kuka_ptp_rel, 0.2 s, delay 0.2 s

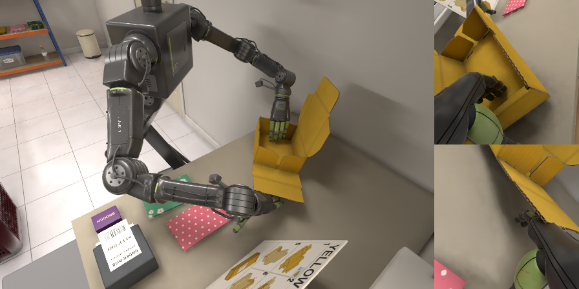R joints 17 49 -11 84 81 -74 -60, 456 -369 814, 0 -1 -100, 52 85 -1, 96, tips 15 -36 107, 21 130 107, 4 130 108, -13 131 105, -30 124 85. L joints 56 29 -69 84 87 -60 -46, 477 34 840, 0 -3 -100, -4 100 -3, 93, tips 15 7 124, 20 -102 124, 4 -100 125, -12 -99 122, -28 -97 106. Torso joints 441. Base. Camera 441 -768 1460, -19 71 -67, 97 26 0

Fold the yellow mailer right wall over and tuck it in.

R: PTP_REL {A1 0.58, A2 -0.22, A3 -0.54, A4 -0.35, A5 0.38, A6 -0.77, A7 -1.35}
L: PTP_REL {A1 1.31, A2 -1.68, A3 -1.24, A4 -0.73, A5 -1.85, A6 -1.42, A7 2.72}
L: GRIP(96.0)
L: SET_little({little_x -1.1, little_y -0.9, little_z -0.6})
